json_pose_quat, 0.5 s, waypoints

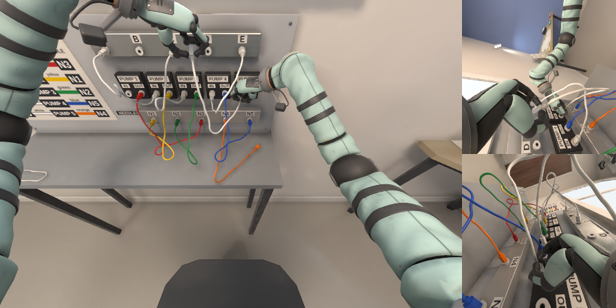R 628 -29 1074, 48 20 -85, 6 96 26, 0, tips 15 30 90, 16 45 91, 5 36 58. L 512 80 1247, 47 -15 -87, 0 98 -17, 4, tips 14 -27 90, 15 -49 93, 6 -38 53. Base. Head 0 43. Camera 140 0 1367, 64 0 -77, 0 -100 0
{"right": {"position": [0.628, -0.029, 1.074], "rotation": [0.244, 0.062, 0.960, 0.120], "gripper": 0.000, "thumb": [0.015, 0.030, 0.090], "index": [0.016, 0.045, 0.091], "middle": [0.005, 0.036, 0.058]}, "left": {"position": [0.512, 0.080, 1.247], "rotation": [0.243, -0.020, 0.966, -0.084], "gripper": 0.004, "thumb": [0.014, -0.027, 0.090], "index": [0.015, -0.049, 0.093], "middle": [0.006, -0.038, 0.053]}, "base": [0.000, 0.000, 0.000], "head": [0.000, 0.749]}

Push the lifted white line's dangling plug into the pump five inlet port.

{"right": {"position": [0.635, -0.029, 1.073], "thumb": [0.016, 0.045, 0.082], "index": [0.019, 0.031, 0.082], "middle": [0.005, 0.036, 0.054]}, "left": {"gripper": 0.000, "thumb": [0.014, -0.033, 0.088], "index": [0.016, -0.043, 0.089], "middle": [0.006, -0.038, 0.052]}}
